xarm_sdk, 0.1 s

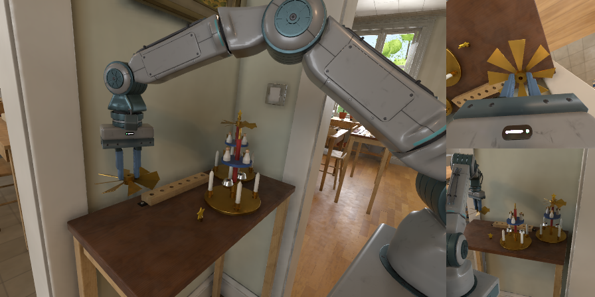R 623 310 138, 0 0 -100, 18 98 0, 25. Base. Camera 103 500 369, 69 -67 -27, -67 -73 9
arm.set_servo_cartesian([623.3, 309.6, 138.4, 179.9, 0.3, 169.4])
arm.set_gripper_position(193)
base.move(0.0, 0.0, 0.0)

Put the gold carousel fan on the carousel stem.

arm.set_servo_cartesian([611.0, 252.9, 180.9, 180.1, 0.1, 157.2])
arm.set_gripper_position(0)
